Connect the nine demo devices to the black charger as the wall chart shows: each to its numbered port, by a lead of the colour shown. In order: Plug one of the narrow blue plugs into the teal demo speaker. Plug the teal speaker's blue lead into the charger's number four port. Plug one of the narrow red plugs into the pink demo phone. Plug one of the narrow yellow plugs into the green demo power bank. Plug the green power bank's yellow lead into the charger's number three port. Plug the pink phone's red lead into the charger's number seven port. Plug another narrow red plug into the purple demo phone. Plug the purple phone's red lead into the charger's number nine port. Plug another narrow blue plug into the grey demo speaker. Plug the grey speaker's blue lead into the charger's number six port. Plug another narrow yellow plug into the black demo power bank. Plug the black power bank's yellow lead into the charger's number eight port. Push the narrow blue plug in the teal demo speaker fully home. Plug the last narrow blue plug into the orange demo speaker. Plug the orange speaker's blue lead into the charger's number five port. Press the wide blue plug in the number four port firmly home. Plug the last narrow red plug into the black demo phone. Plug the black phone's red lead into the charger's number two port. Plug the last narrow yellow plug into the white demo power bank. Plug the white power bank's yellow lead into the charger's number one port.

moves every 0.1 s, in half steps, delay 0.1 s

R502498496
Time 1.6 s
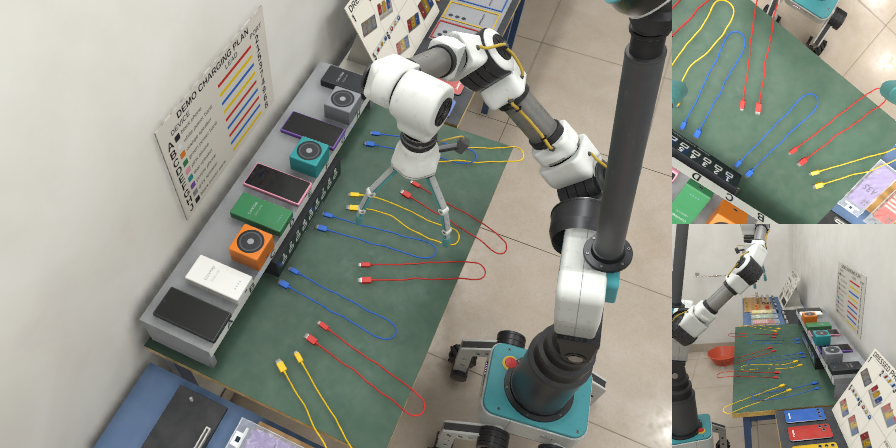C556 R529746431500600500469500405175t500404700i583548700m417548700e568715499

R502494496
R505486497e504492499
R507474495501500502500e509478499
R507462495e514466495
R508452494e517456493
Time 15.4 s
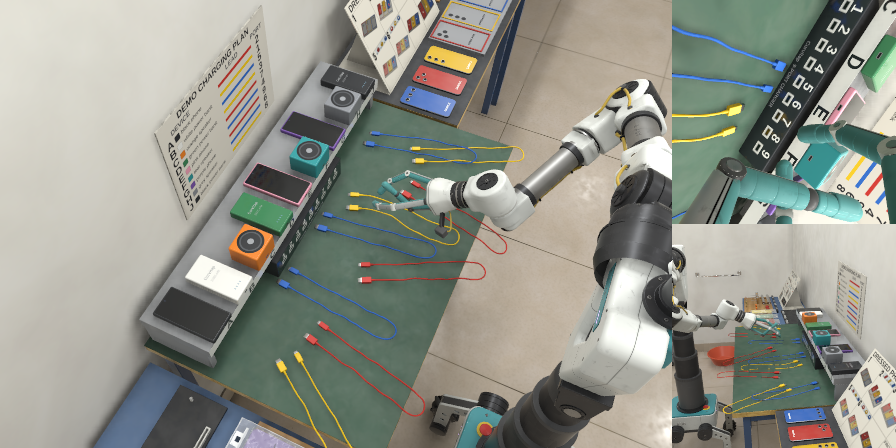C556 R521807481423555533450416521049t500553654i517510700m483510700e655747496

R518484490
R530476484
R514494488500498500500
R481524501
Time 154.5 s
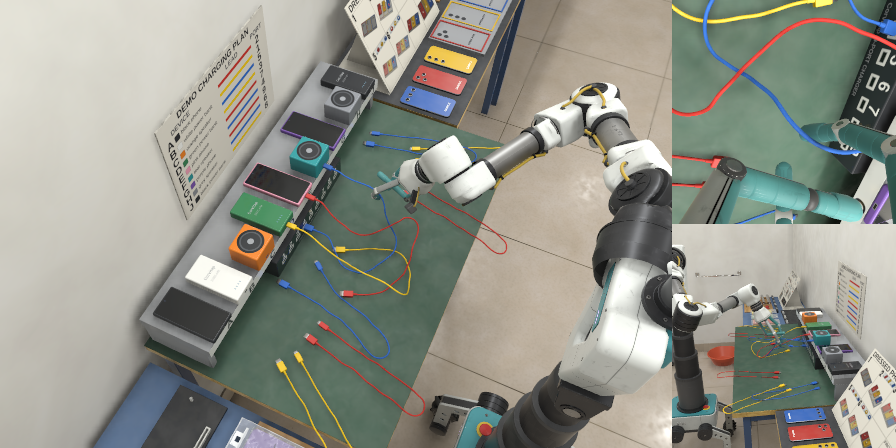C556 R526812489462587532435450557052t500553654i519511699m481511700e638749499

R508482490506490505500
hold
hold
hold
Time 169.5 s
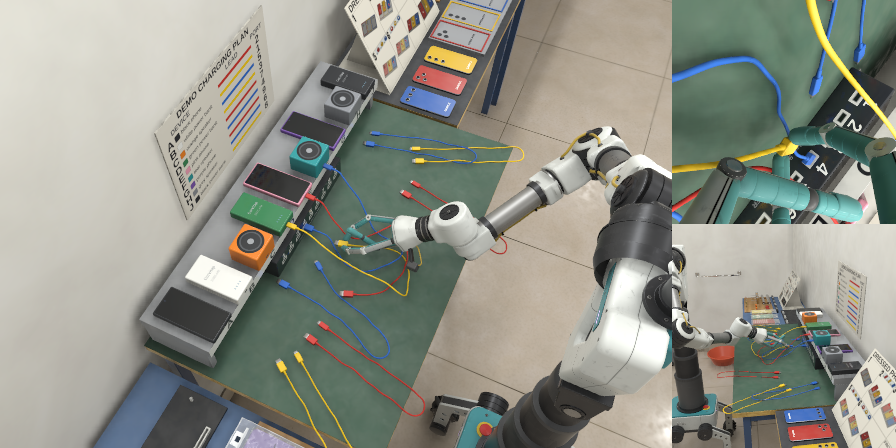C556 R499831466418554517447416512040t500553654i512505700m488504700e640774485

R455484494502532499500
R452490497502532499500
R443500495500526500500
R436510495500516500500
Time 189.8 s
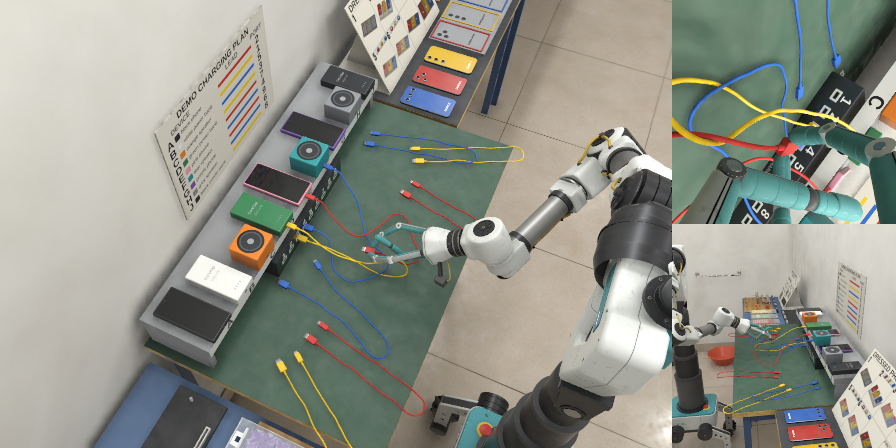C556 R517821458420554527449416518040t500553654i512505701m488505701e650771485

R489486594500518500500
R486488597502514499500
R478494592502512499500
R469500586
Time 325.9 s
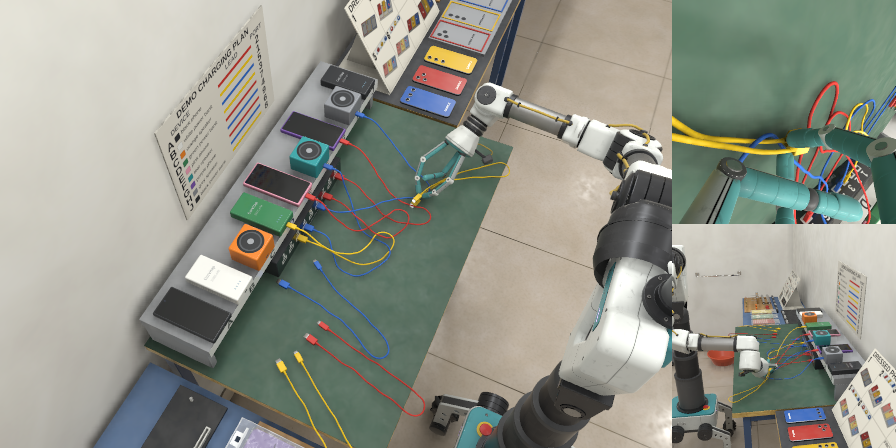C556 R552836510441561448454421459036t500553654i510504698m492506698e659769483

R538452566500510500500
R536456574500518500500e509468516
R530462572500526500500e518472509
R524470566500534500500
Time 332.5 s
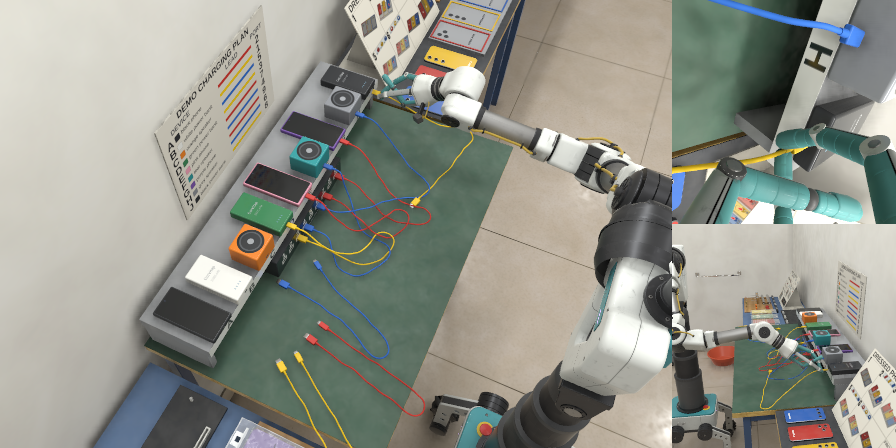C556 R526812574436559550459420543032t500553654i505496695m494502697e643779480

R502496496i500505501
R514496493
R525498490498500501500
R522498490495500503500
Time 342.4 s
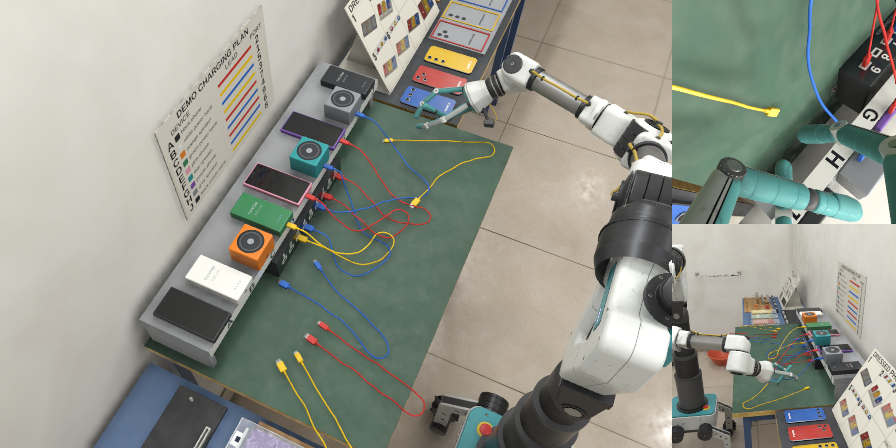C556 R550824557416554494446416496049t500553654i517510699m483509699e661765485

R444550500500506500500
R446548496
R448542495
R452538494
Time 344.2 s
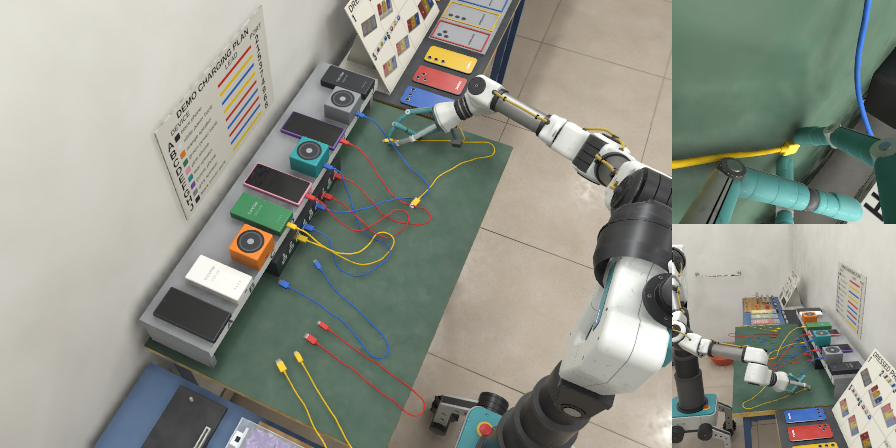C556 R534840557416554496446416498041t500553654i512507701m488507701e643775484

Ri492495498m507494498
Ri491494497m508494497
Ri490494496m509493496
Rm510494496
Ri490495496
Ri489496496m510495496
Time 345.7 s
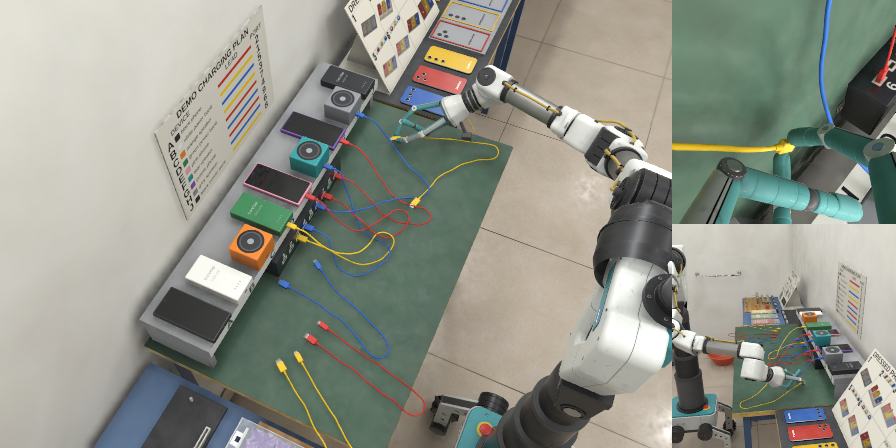C556 R541833552417554486446416491038t500553654i510504700m489504700e649770486

R550480453500464500500
R552478455500464500500
R550480453498464501500
R545484452498464501500
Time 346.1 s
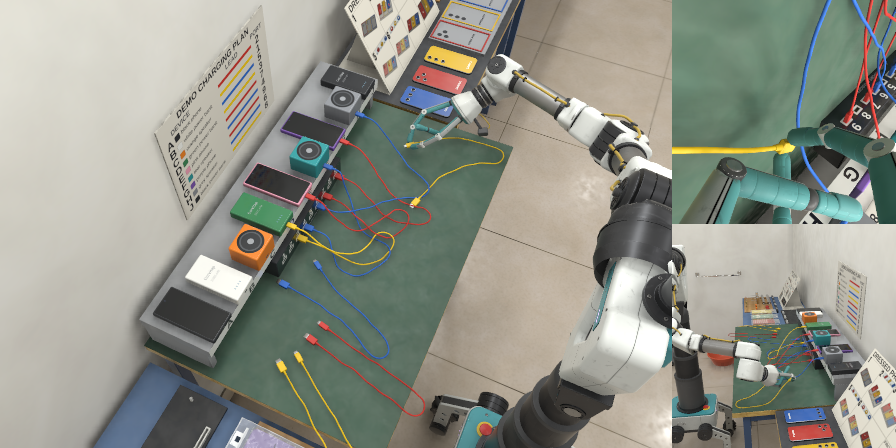C556 R549830544422554469450416479038t500553654i510504700m489504700e651767487

R537488451500464500500
R527494448500462500500
R518500444500462500500
R512506443500464500500
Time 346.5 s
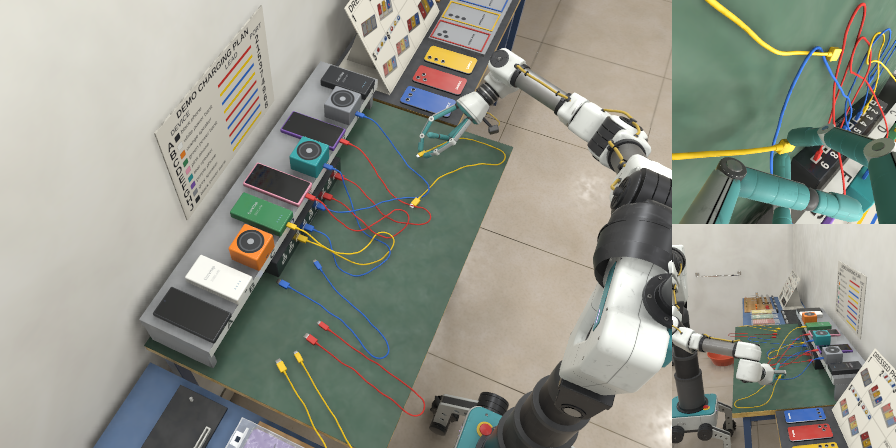C556 R555829534430554453456416469038t500553654i510504700m489504700e648766489

R511508442500464500500
R509508438500464500500
R505508436500466500500
R493508432500474500500
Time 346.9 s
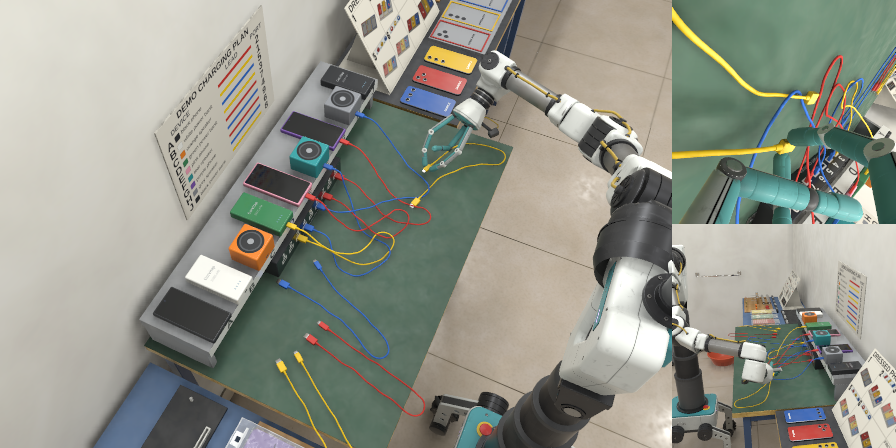C556 R557831523442554439463416461038t500553654i510504700m489504700e644767489

R480506431500484500500e500508493
R475504435e512510492
R476502444
R484500462
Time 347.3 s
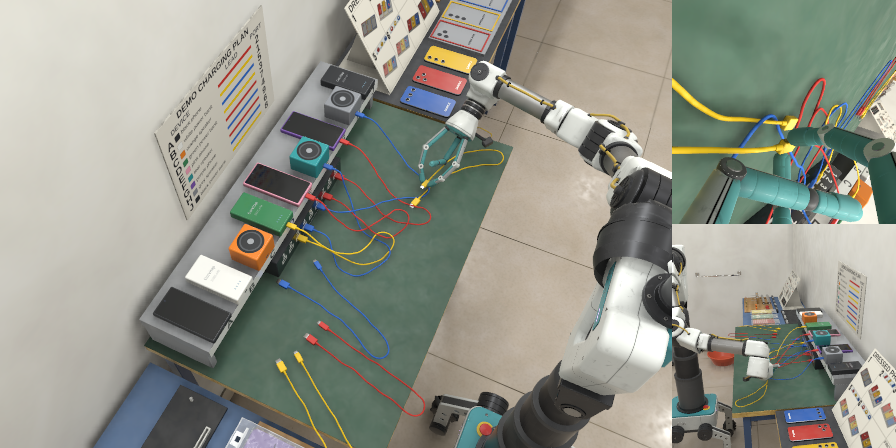C556 R554833514446554435466416458038t500553654i510504700m489504700e645768488

R492498481500500500500
hold
hold
hold
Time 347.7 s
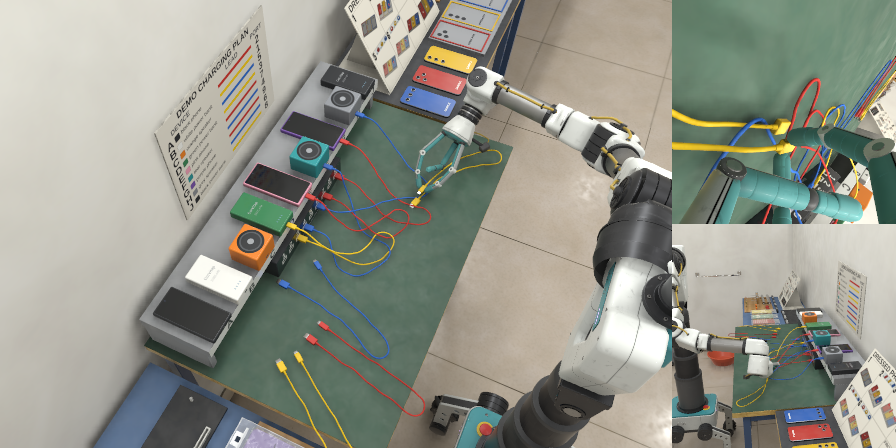C556 R552833511446554435466416458038t500553654i510504700m489504700e647769487

R493502486
R486508476
R480514470
R481516472
R484518477
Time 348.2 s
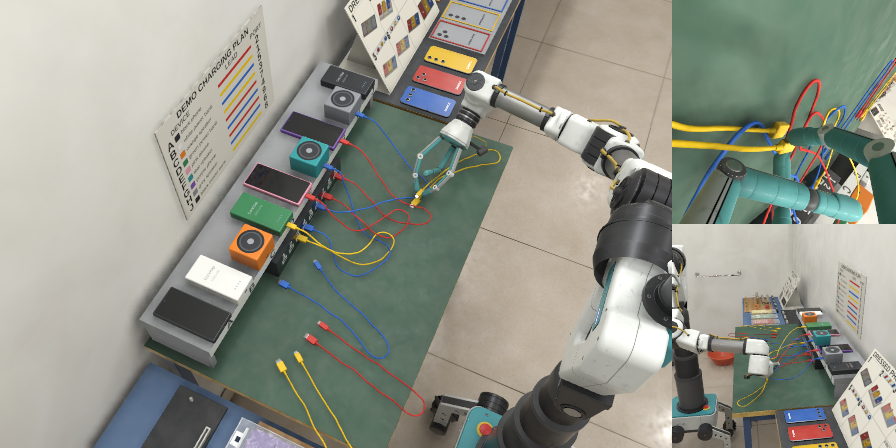C556 R550835507447554435466416458038t500553654i510504700m489504700e646772486

R490518482
R496512491
hold
hold
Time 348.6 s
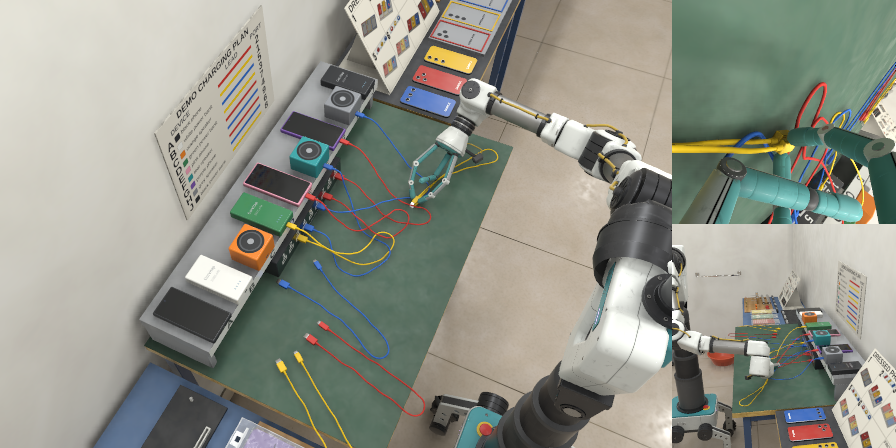C556 R548838505446554435466416458038t500553654i511504700m489504700e645773485

hold
Ri503502500m497502500
Ri502501499m498501499
Ri502501499m498501499
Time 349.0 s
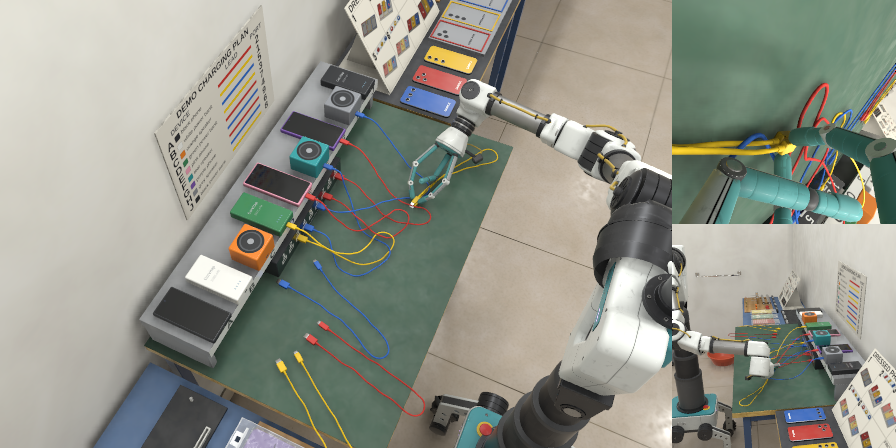C556 R548838505446554435466416458041t500553654i512506700m487506700e645773485

Ri503501500m497501500
Ri503502500m497502500
Ri502502500m498502500
hold
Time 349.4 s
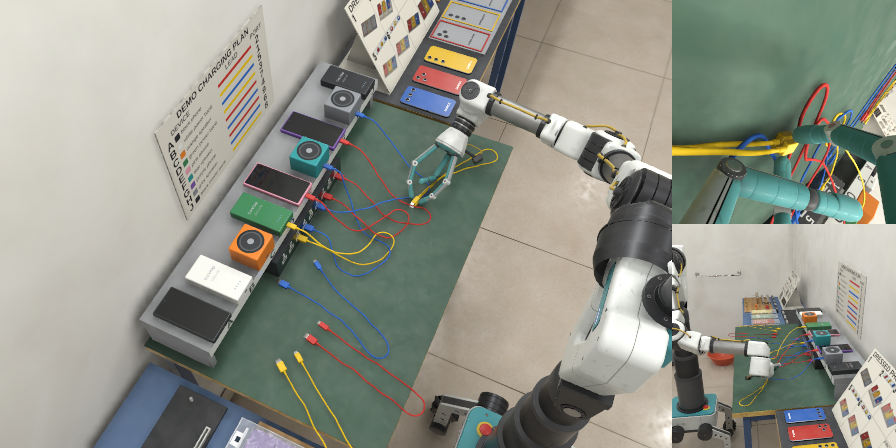C556 R548838505446554435466416458046t500553654i515508699m485508700e645773485

Ri500501500m500501500
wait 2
R503496498503500498500
R503496501505500497500
R503494501507502495500
R503494501507502493500
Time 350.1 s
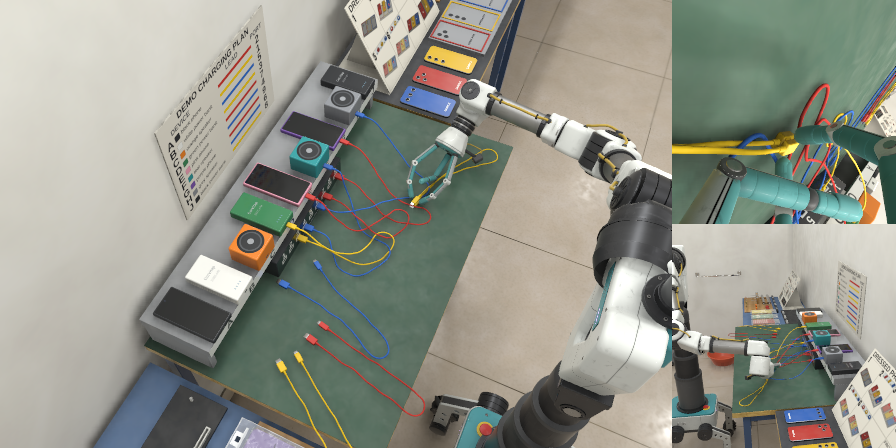C556 R548838506447555436465417457046t500553654i515508699m485508700e646773485

R504494502507502493500
R504494502508502494500
R505498504
R506500505505500497500
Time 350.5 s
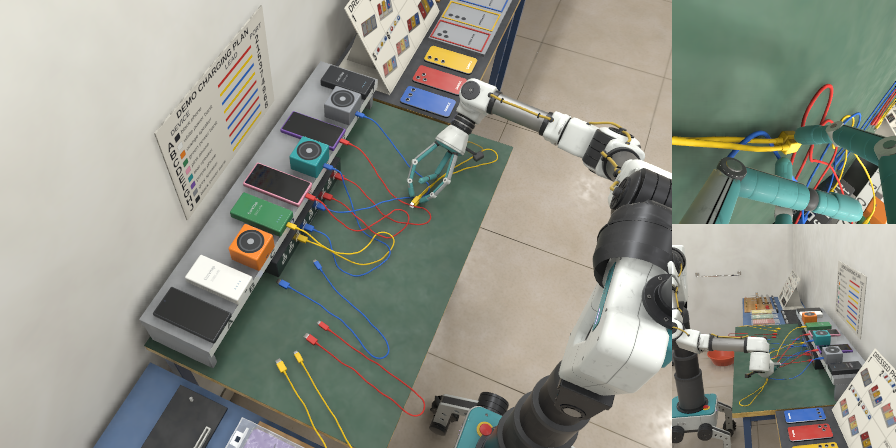C556 R548838507449560439461420454046t500553654i515508699m485508700e648771486

hold
hold
R502498496
hold
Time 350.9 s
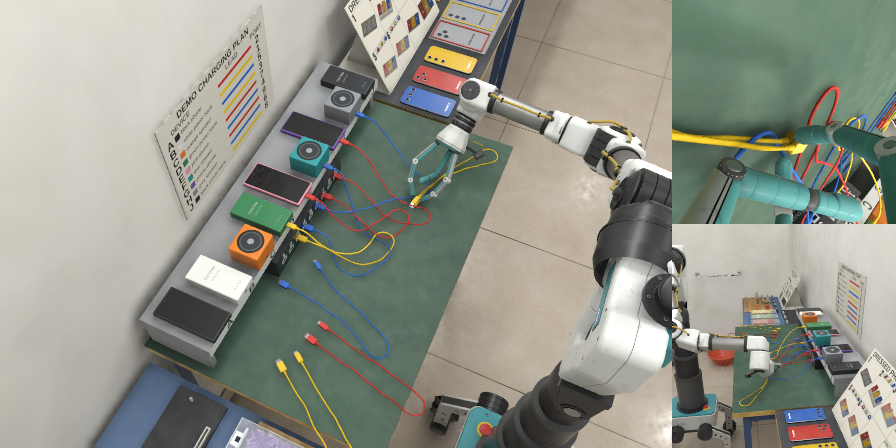C556 R549839508449562440460421453046t500553654i515508699m485508700e648771486

hold
hold
Ri494497498m506497498
hold
Ri494497499m506497499
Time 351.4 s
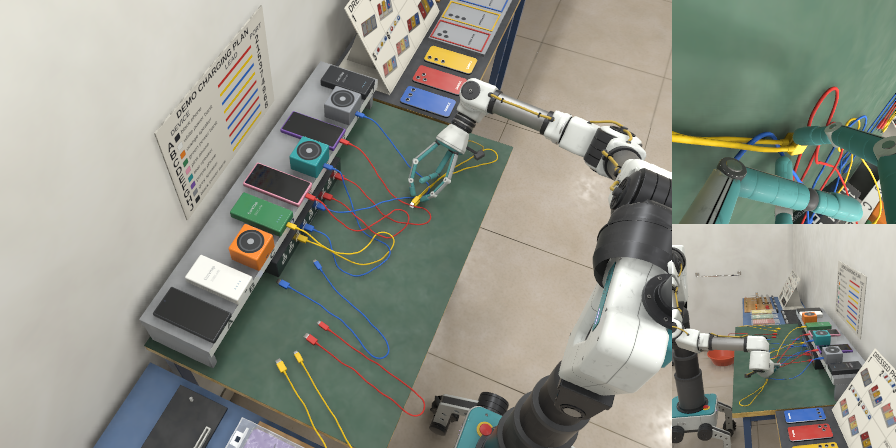C556 R549839507449562440460421453041t500553654i512507698m488506698e648771486

Ri495497499m505497499
Rm505498499
Ri495498499
hold
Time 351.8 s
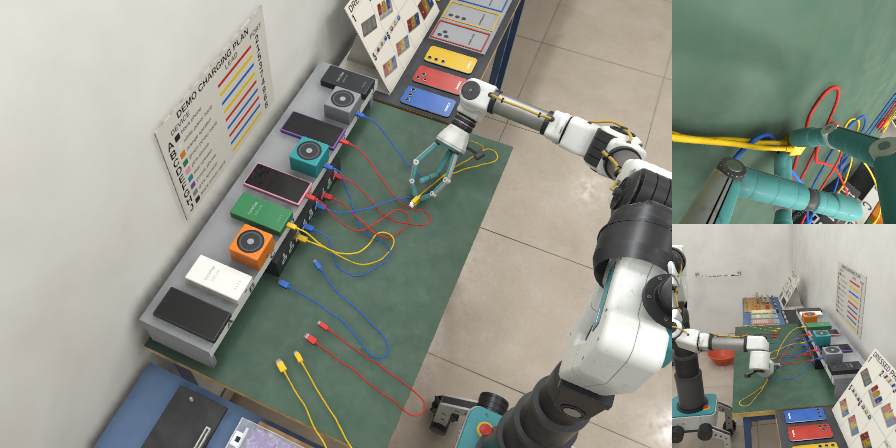C556 R549839507449562440460421453039t500553654i511506699m489505699e648771486

hold
hold
Ri503502499m497502499
hold
Rm497502499
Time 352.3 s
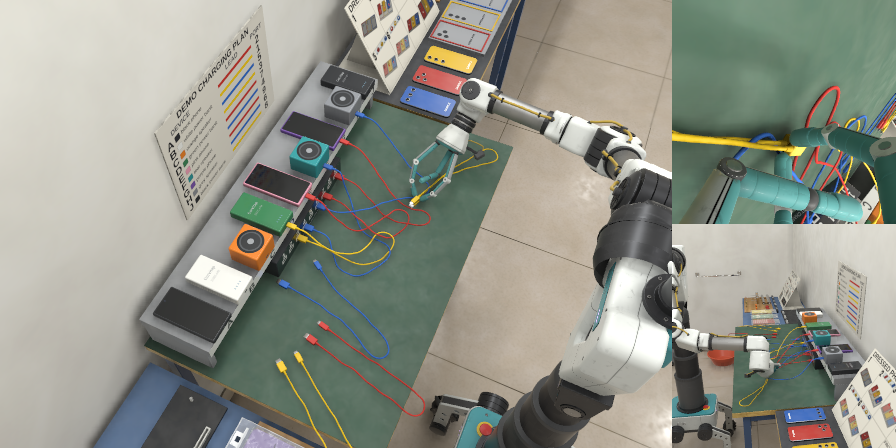C556 R549839507449562440460421453042t500553654i513507698m487506698e648771486

Ri503502501m497502501
hold
Ri501501501
Rm500501501
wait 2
R501496497500504500500
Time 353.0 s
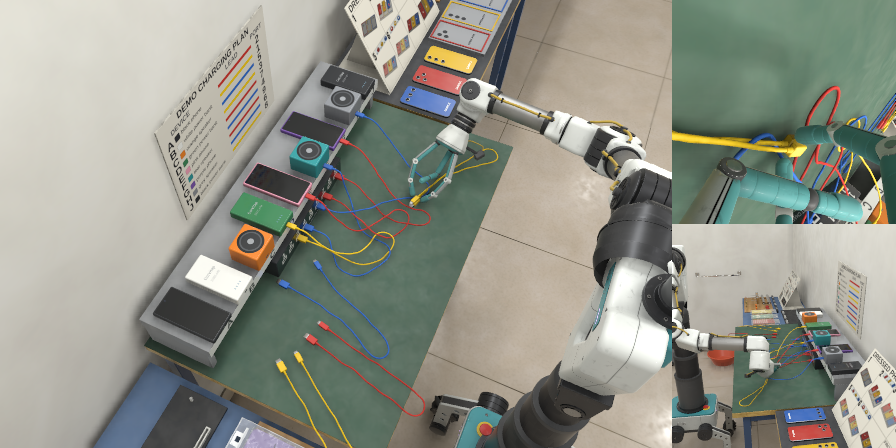C556 R549839507449562440460421453047t500553654i515509699m485509699e648771486

R501494497500506500500
R502494496500508500500
R502494496500508500500
R503498498500506500500
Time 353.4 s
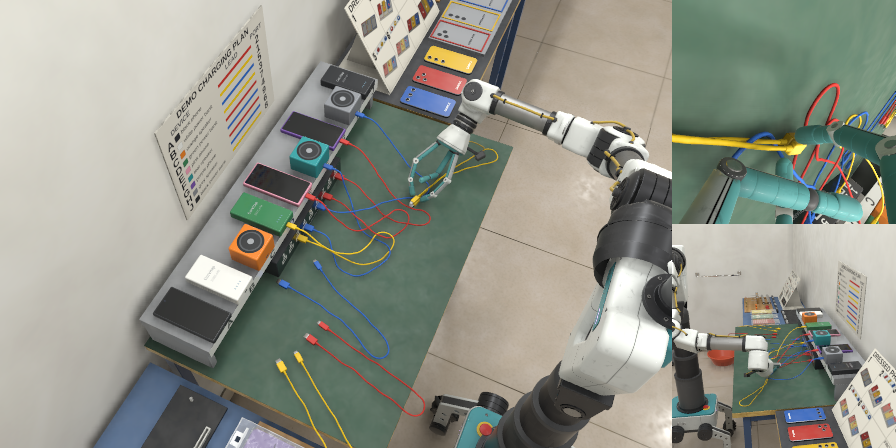C556 R549838507447562442458421455047t500553654i515509699m485509699e651771485

R504500499
R503500501501502502500
hold
hold
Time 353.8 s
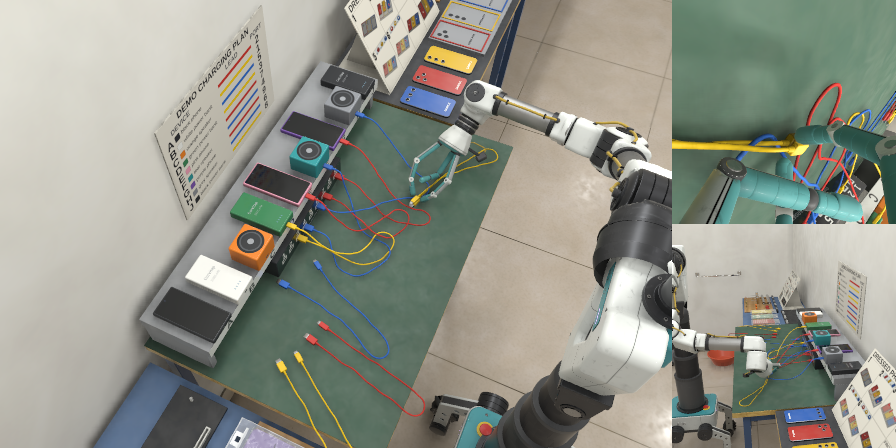C556 R549839508446561443458421455047t500553654i515509699m485509699e651771485

hold
Ri494497499m506497499
hold
Ri494497499m506496499
Ri494497498m506496498
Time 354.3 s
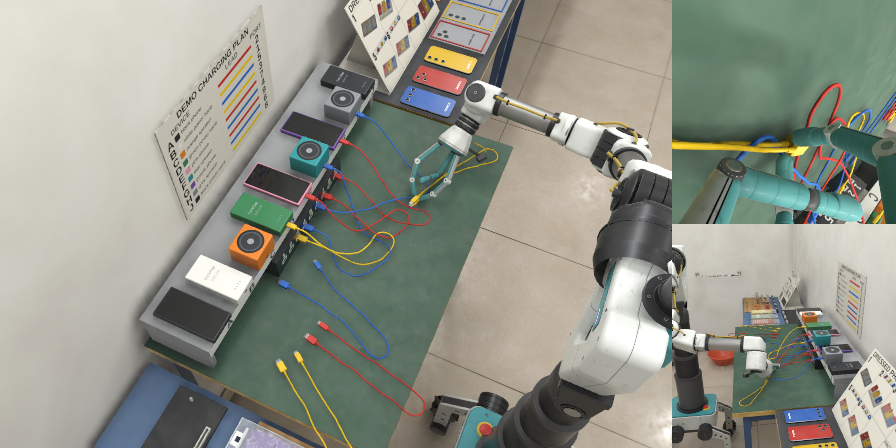C556 R549839508446561443458421455040t500553654i511506699m489507699e651771485

Ri494497498m506496498
Rm507496497
hold
hold
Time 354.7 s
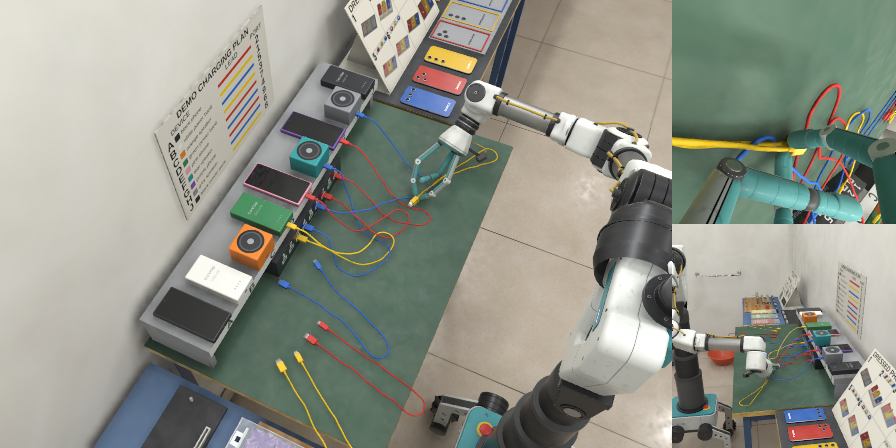C556 R549839508446561443458421455036t500553654i509505698m491505698e651771485

Rm506497498
hold
hold
R499482496
R496464498500504500500
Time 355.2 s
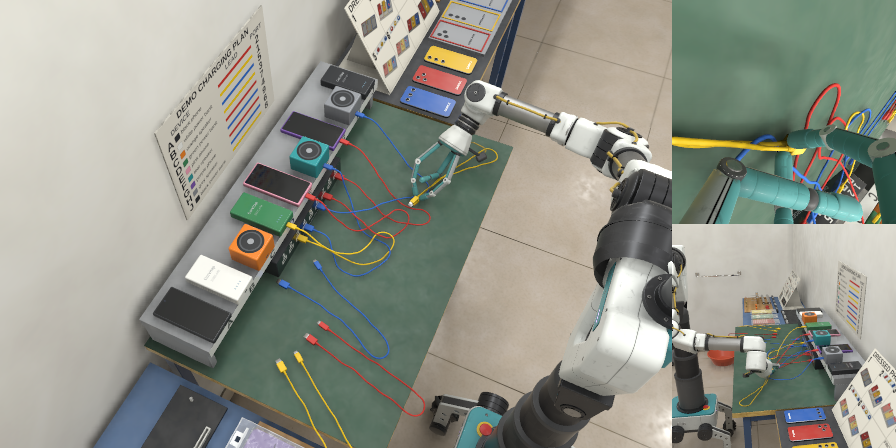C556 R549839508446561443458421455036t500553654i509505698m491504698e652771485

R490448514500512500500
R485442532500520500500
R480442545500526500500
R481444550500528500500
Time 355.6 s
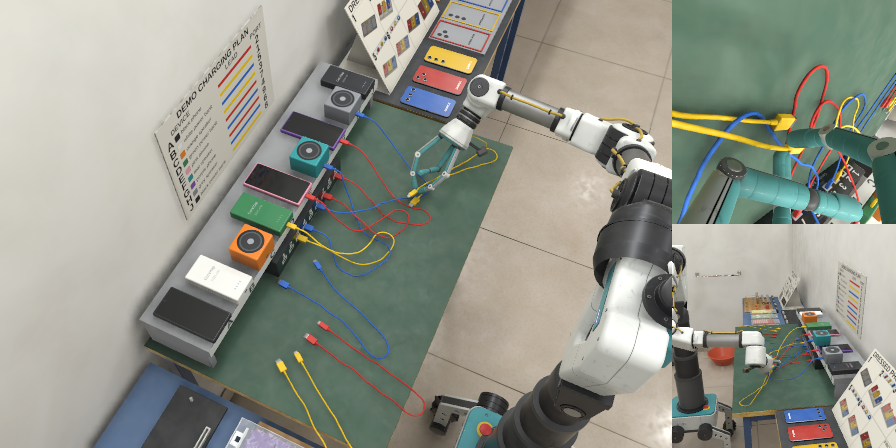C556 R547831512442562447454421459035t500553654i509504698m492502698e655767486

R480448552500530500500
R483452553500532500500e511478509
R485458556501532502500
R488464557501534502500
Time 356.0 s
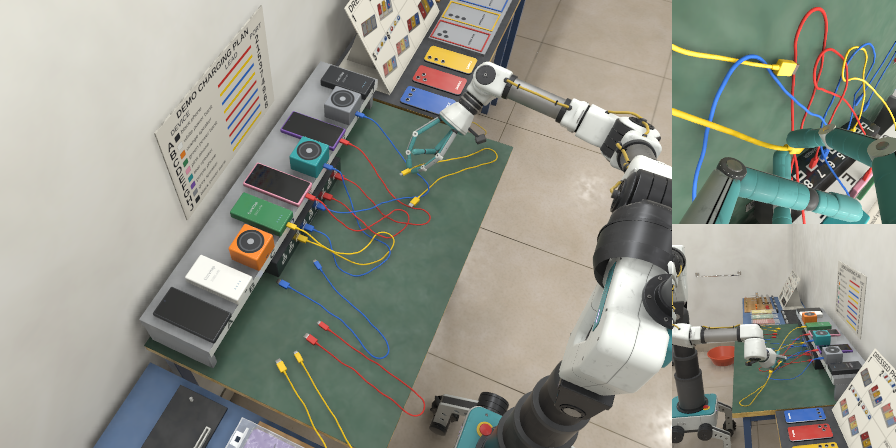C556 R543822522433562458447421468035t500553654i509504698m492502698e657763488

R490466556500534500500
R490466556500534500500
R488468554500534500500
R488472554501534502500
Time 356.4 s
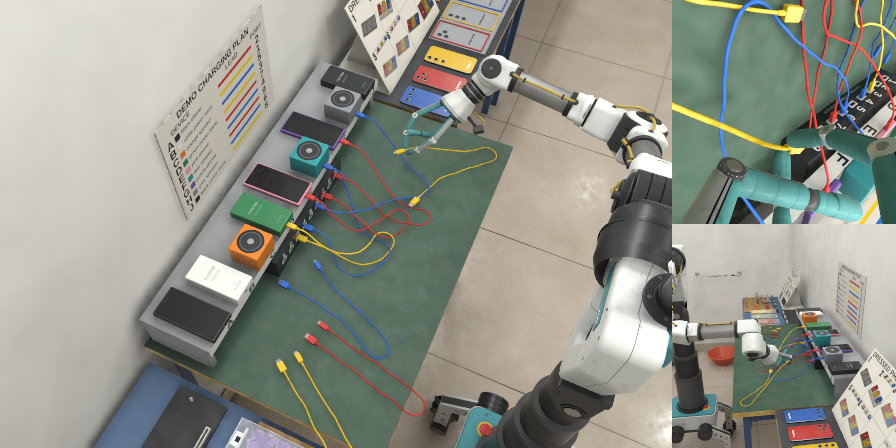C556 R541817533426562472442421479035t500553654i509504698m492502698e660761488

R488476554501532502500
R487480552501532502500
R487484552500532500500
R488488550500532500500
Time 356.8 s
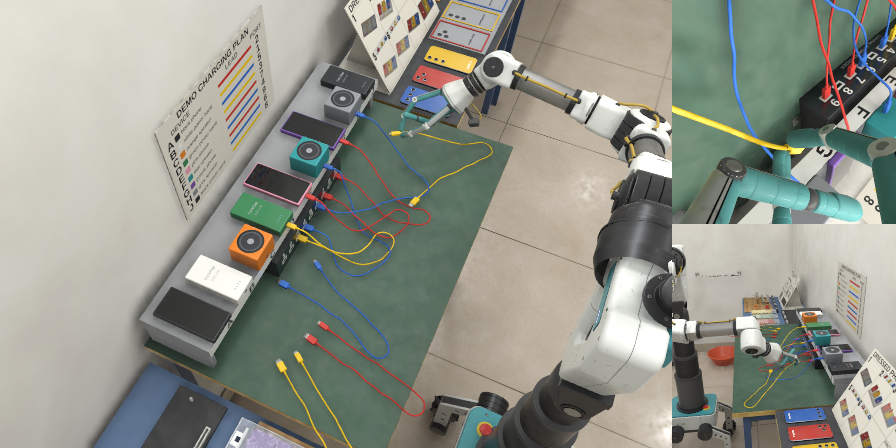C556 R538814544422561487439421490035t500553654i509504698m492502698e660760488

R487490548500530500500
R488494547501530502500
R487494548503530501500
R487496548503530501500
